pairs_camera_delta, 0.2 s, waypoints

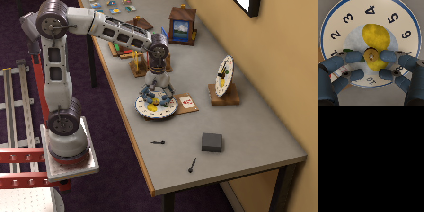R -7 -18 1789, -1 78 63, -97 -16 17, 28, tips 18 -22 130, 18 22 130, -18 21 130, -18 -21 131. Camera 1132, 1 -78 -63

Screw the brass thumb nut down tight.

position x=+2 y=+0 z=+0 rotation rx=-0.2 ry=+5.4 rz=+4.1 grip=-12 thumb thumb_x=+0 thumb_y=+6 thumb_z=+0 index index_x=+0 index_y=-7 index_z=+0 middle middle_x=+0 middle_y=-6 middle_z=+0 ring ring_x=+0 ring_y=+7 ring_z=+0
